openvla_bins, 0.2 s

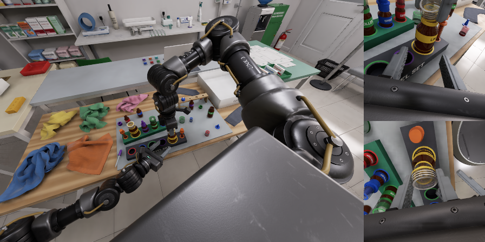R -58 45 615, 1 62 79, 34 74 -58, 39. L -94 129 614, 49 -43 75, 85 41 -32, 56. Base. Head -36 51. Camera 635, 0 -63 -78

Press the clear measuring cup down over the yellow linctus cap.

127 127 129 128 128 128 69 128 128 128 128 128 128 130 128 128 128 128 128
